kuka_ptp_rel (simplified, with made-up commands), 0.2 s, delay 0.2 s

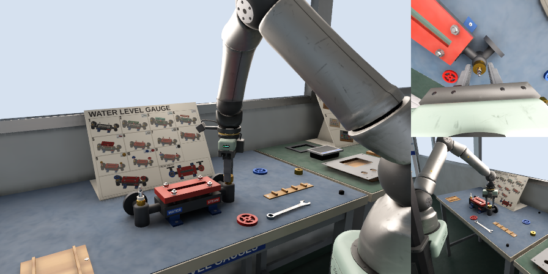R joints 15 40 -46 108 38 49 104, 356 -377 933, 0 0 -100, -9 -100 0, 38. Torso joints 545. Camera 321 472 1262, 12 -96 -24, -99 -12 0

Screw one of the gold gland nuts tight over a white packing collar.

PTP_REL {A1 4.19, A2 -1.86, A3 5.90, A4 0.03, A5 -5.10, A6 -1.72, A7 -20.91}
